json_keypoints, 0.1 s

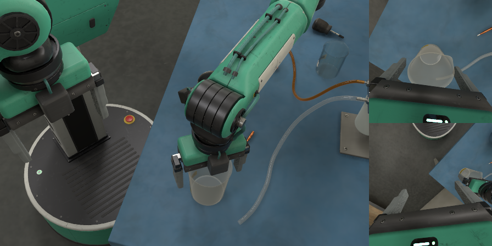R 484 -131 305, 0 0 -100, 0 100 0, 110. L 574 71 81, -1 1 -100, 35 94 1, 110. Camera 828 -177 744, -46 35 -81, 61 80 -1
{"right": {"points": [483.8, -131.4, 425.4, 483.5, -196.4, 305.4, 483.6, -66.4, 305.3]}, "left": {"points": [574.4, 70.1, 201.1, 596.2, 132.0, 81.5, 551.3, 10.0, 80.8]}}

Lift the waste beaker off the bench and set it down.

{"right": {"points": [483.4, -131.4, 425.3, 483.3, -196.4, 305.4, 483.3, -66.4, 305.3]}, "left": {"points": [574.2, 70.2, 201.1, 596.0, 132.1, 81.4, 551.2, 10.1, 80.7]}}
